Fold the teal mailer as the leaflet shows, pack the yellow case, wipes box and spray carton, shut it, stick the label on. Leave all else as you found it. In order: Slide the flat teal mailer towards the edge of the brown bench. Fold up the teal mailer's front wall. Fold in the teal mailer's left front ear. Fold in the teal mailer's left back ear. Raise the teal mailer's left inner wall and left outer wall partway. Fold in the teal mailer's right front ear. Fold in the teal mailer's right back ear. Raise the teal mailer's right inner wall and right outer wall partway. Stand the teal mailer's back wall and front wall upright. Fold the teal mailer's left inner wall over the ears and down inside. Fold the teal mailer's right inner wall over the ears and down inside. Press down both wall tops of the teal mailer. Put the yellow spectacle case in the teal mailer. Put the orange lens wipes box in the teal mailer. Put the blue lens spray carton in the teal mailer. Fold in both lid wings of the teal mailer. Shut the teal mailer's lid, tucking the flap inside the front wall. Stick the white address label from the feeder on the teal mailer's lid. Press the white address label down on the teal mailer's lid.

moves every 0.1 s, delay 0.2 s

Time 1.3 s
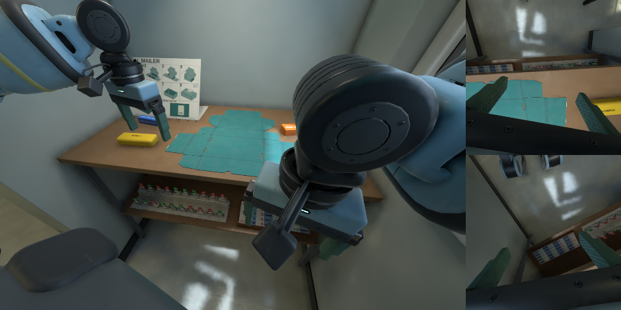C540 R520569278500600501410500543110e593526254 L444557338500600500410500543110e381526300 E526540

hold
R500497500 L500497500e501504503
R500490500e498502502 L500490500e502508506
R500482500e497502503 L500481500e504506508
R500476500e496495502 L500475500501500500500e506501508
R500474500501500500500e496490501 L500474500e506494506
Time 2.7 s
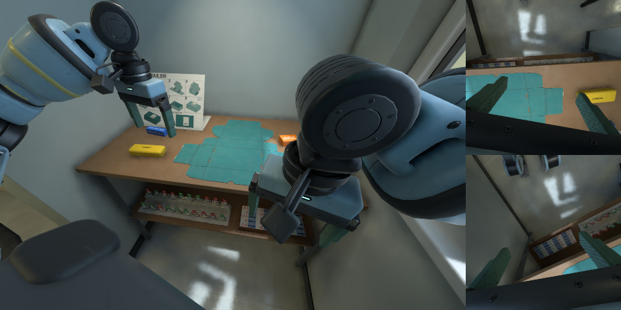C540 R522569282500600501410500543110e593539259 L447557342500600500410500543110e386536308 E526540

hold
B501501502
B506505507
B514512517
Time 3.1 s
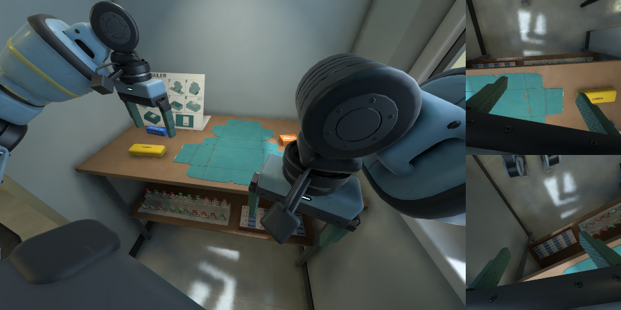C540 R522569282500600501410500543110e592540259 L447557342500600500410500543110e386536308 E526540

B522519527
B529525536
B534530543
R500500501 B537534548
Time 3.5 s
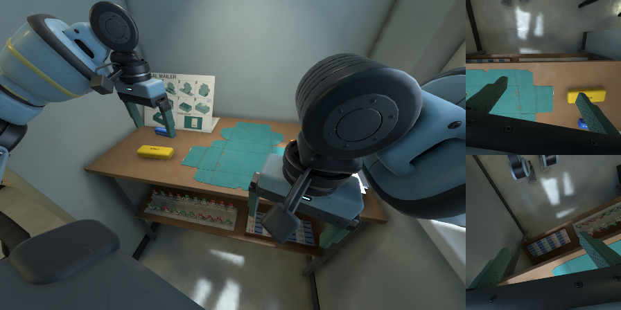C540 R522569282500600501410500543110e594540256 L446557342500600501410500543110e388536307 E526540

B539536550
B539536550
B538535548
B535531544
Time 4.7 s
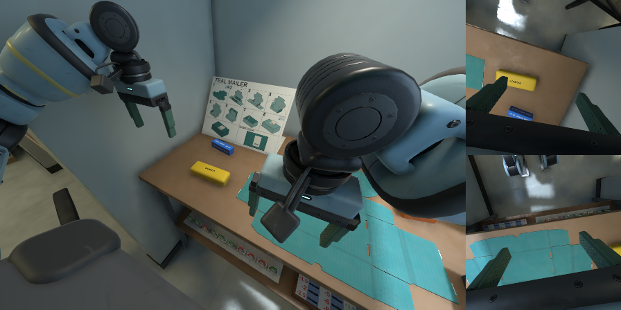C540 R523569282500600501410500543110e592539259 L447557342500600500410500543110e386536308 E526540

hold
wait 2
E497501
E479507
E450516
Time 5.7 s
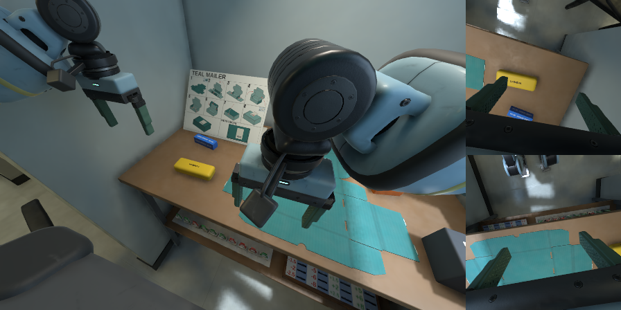C543 R513568286500600501404500527110e586538275 L429556332500600501404500528110e375535289 E516543

hold
hold
hold
hold
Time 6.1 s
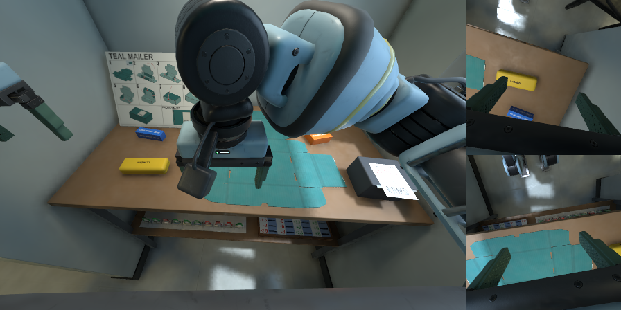C549 R495566288500600501400500497110e568536300 L400554307500600501400500497110e362533248 E499548

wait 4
R498501501500499501500
R496501503501499503500
R494502505502498504500
R492502506503497505500e504500500
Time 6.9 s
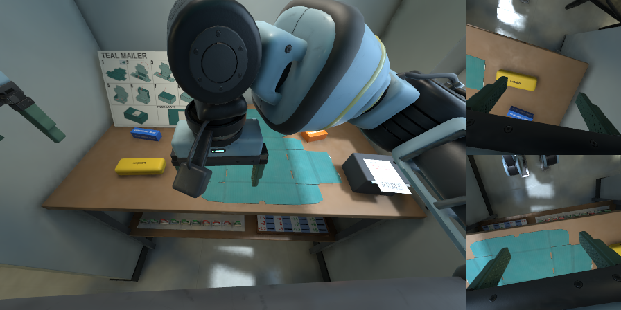C549 R494566288499600501400499495110e567536301 L399554305500600501400500496110e362533247 E498549

R490503508503496507500e506501500
R488502510504495509500e507503500
R486502512505494510500e507504500
R484501514507493511500e506501499
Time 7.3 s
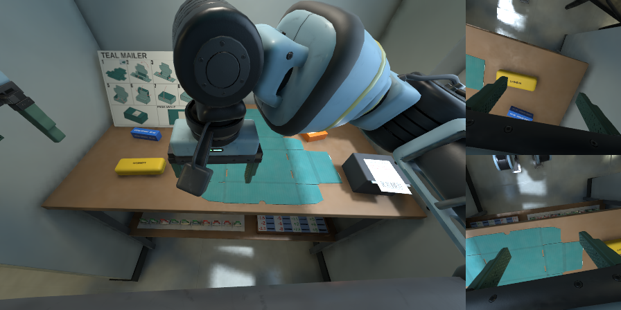C549 R491567290493600504401493491110e568537301 L399554305500600501400500496110e362533247 E498549

R483501517509492512500e508502499
R482499518510491513500e508503499
R481498520512489513500e510508500
R480494522514488514500e509506499
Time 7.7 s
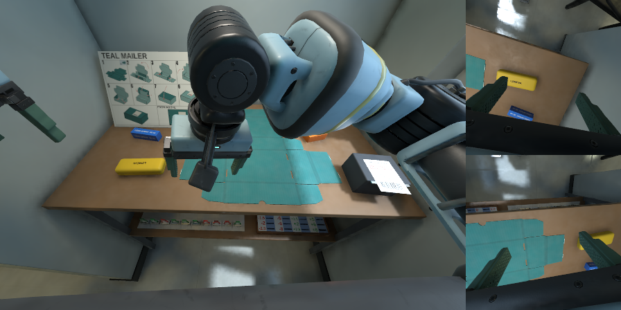C549 R485568296477597511404480481110e571538301 L399554305500600501400500496110e362533247 E498549

R480491522516487514500e511506499
R480487522519486514500e512503498
R481487522521485514500e513507498
R482482522524484514500e513506497
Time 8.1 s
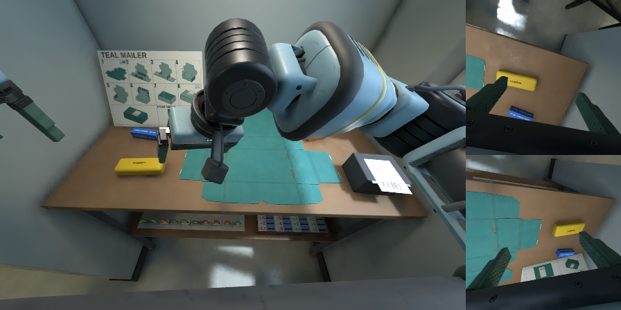C549 R476565306453585524416466457110e575540300 L399553305500600501400500496110e362533246 E498549

R485481520527484513500e515507497
R486475517530483512500
R489474514532483510500
R492470512536483510500e515507496
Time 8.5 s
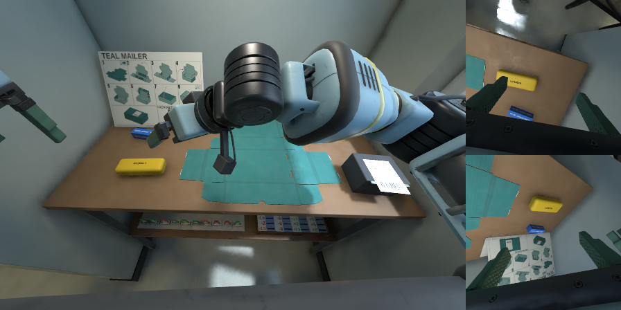C549 R468558315431562537437472428110e581543299 L399554305500600501400500496110e362533246 E498549

R495468509540483508500e518505495
R499465507546484506500e516503495
R504462506551486503500e518501494
R509465505554488500500
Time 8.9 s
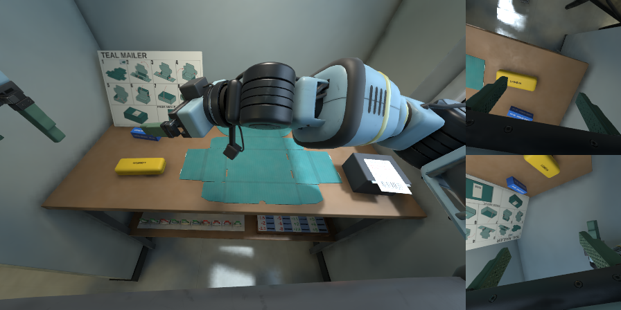C549 R464546320414531541460510409110e587546298 L399554305500600500400500496110e362533247 E498549

R512465504556490497500
R513470502557493495500
R515474499559494494500
R516482495559495492500
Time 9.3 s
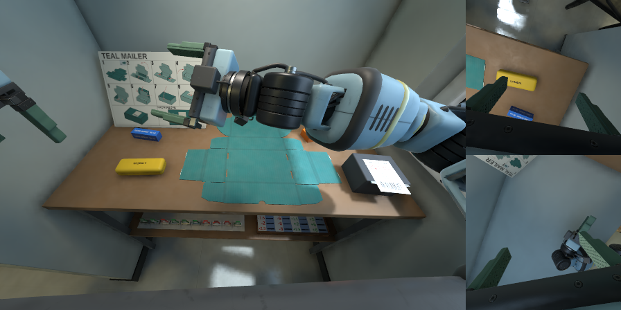C549 R467530322406499535476574438110e595544295 L399554305500600500400500496110e362533247 E498549

R517488493560496490500
R517496492560496488500
R518505492559495486500
R519513493558495485500e515494491
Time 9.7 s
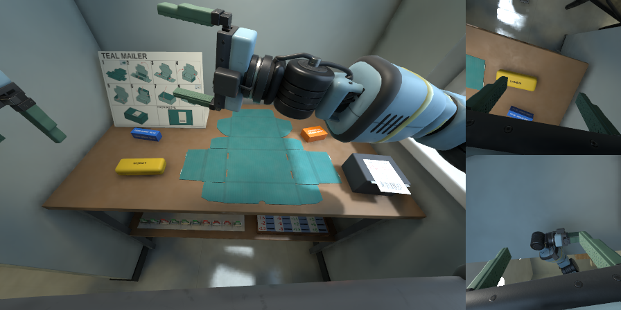C549 R474522321403485519489598518110e602542292 L399554305500600500400500496110e362533246 E498549

R521519496556494484500e516492490
R524525498554493483500e514491490
R527530502553492481500e515493489
R530534507551491479500e513495490
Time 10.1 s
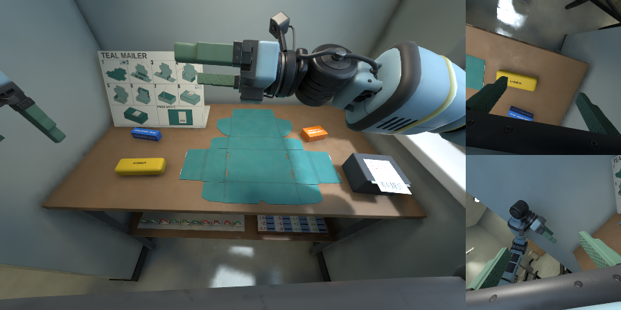C549 R482526318400498503502550587110e609539288 L399554305500600501400500496110e362533246 E498549

R533536511547490478500e514495489
R537537514544489477500
R541537517541488475500
R545536519537488474500
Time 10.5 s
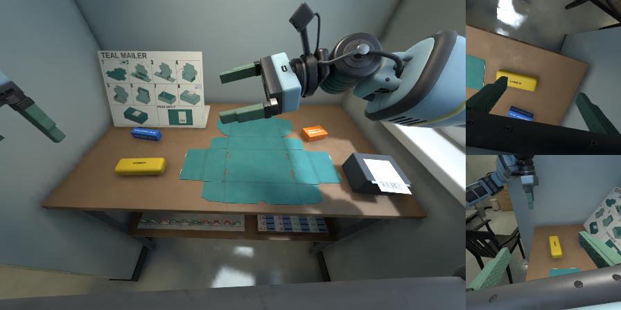C549 R495540320404527500493477597110e615536283 L399554305500600500400500496110e362533246 E498549

R549532521534487474500
R551530521530487473500
R553527521526488473500
R555523520523488474500
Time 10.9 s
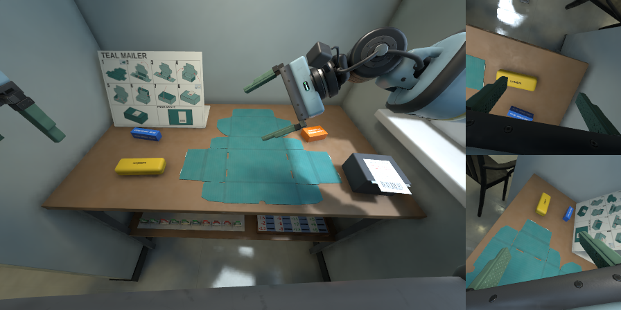C549 R514556329420559508460437566110e620535278 L399554305500600501400500496110e362533247 E498549

R555519518519489474500
R554515516516490475500
R552511515513490476500
R550509513510491477500
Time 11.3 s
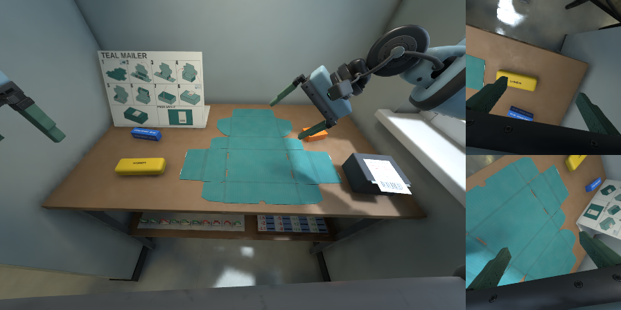C549 R538566337445581521427441534110e624533274 L399554305500600501400500496110e362533247 E498549

R547507510508493478500
R544504508506494480500
R541502506504494482500
R536501504503495484500
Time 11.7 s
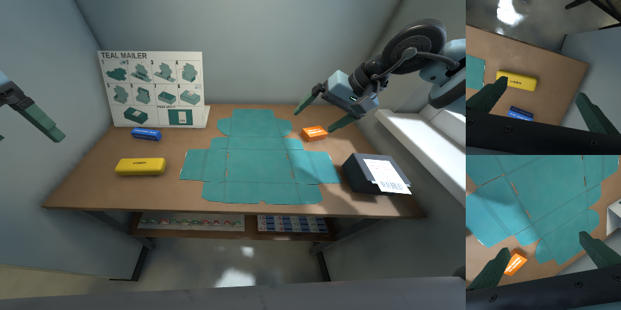C549 R560570343471591530407466515110e627532270 L399554305500600501400500496110e362533246 E498549

R531500503502496487500e503503497
R526500502502497489500
R522500501501498491500
R516499500500498493500
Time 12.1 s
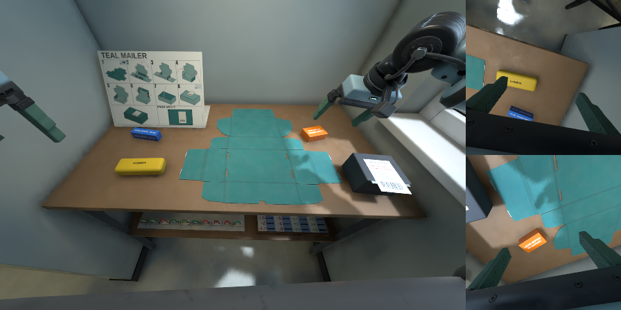C549 R576570345491594533401488506110e629532268 L399554305500600501400500496110e362533247 E498549

R511499500500499495500
R506500500
R502500501500500499500
hold
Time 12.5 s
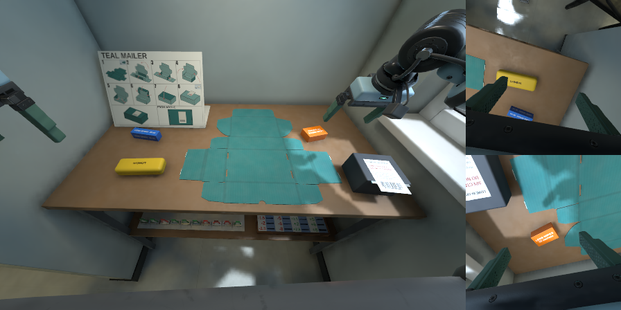C549 R583570346500594534400499503110e630532267 L399554305500600501400500496110e362533247 E498549

hold
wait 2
L500501501
L500501503501501501500
L500502505502503502500
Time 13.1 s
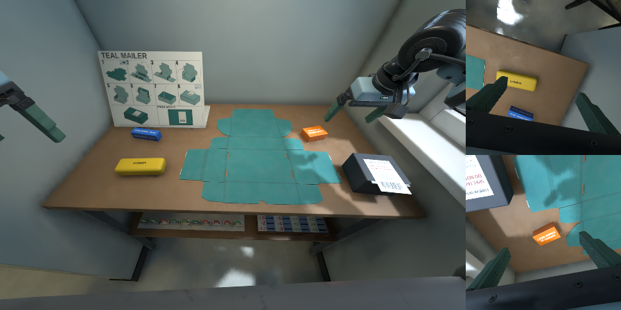C549 R584570346501594534400500503110e630532267 L399554305500600501400500496110e362533247 E498549

L501503506503504503500
L501503507504505504500
L501503510505506505500
L501504512506507505500
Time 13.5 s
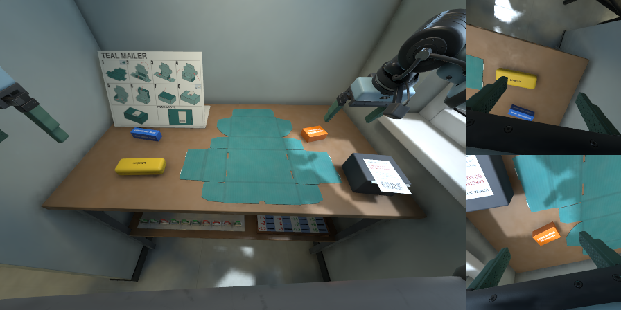C549 R584570346501594534400500503110e630532267 L399555307497600503400497499110e362533247 E498549

L501505513506508506500
L501504515507509507500
L502504517508510508500e503504507
L503503518508511509500e503506508
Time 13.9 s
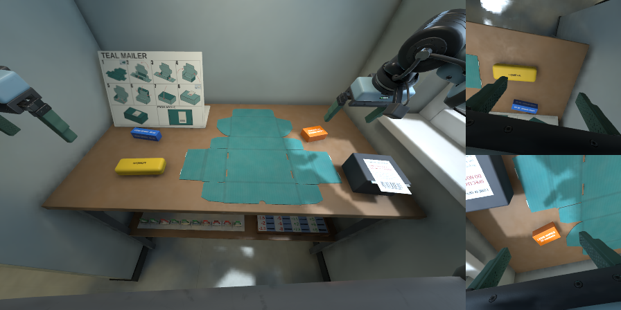C549 R584570346501594534400500503110e630532267 L400556312490599512401489509110e363534249 E498549

L505502519509513510500e504505509
L506501521510514511500e504504509
L507500522510515512500e503504508
Re500500500 L508498523511516513500e504505508
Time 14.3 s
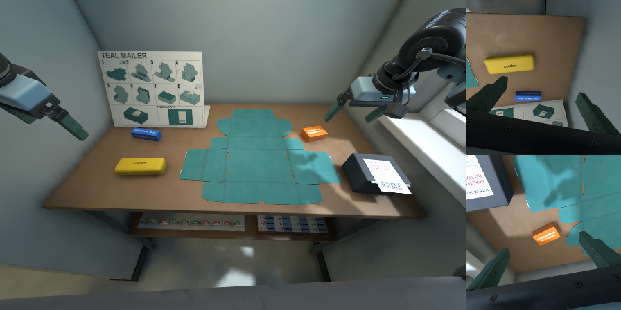C549 R584570346501594534400500503110e630532267 L401558320480595526406474523110e364535252 E498549

Re500499500 L510496523512517514500e505506509
Re500498500 L513494523512518515500e505506509
L516491523512519517500e506506510
L519489523513520518500e506509510
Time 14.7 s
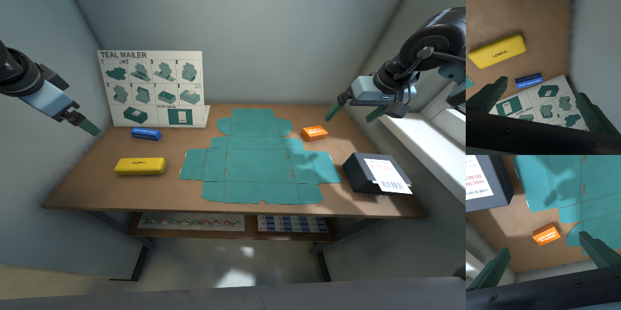C549 R584570346501594534400500503110e630532267 L404556329472584546420452538110e366537255 E498549

L522486522514520518500e507508510
L525483520515520519500e506508509
L529481517516520521500e507509510
L532479514516520522500e507511510
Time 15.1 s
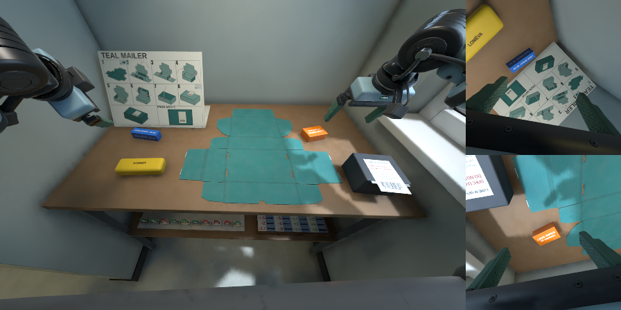C549 R584570346501594534400500503110e630532267 L412552339469565569449427545110e369541260 E498549

L535474510518520522500e506511508
L538473505519519523500e507513509
L540469502520518524500e507511509
L541463505522518525500e506509508
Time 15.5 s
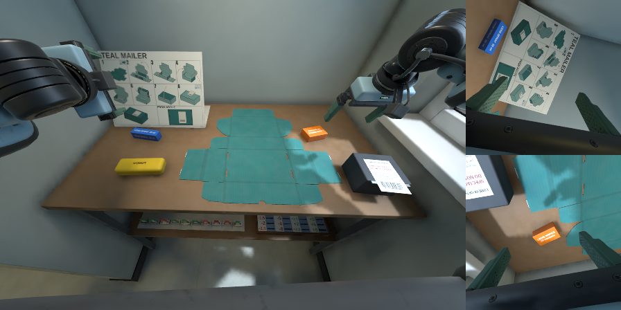C549 R584570346501594534400500503110e630532267 L426543345476536590489407534110e372545264 E498549

L537459511523518526500
L532461514523517526500
L529464514522515526500
L529469510521514528500
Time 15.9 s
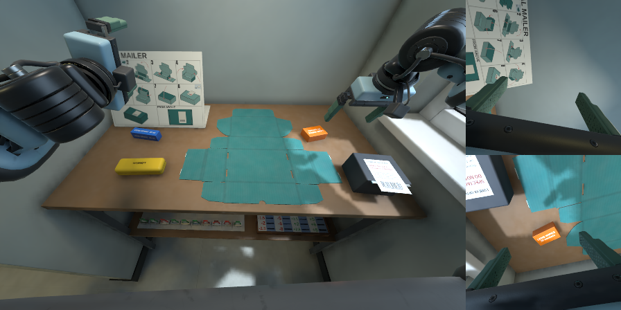C549 R584570346501594534400500503110e630532267 L443527348496500600530405501110e375548268 E498549

L530473507521512530500
L531478503521511532500
L532485500521511533500
L531492498521511534500
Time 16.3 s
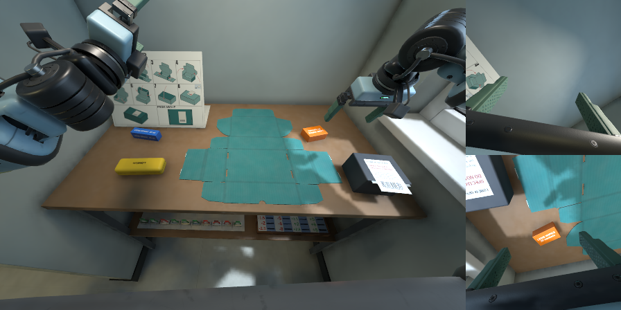C549 R584570346501594534400500503110e630532267 L456513352522472594562430465110e376545269 E498549

L532499495521510534500
L537505491521511534500
L543510486521513534500
L544515483521514534500
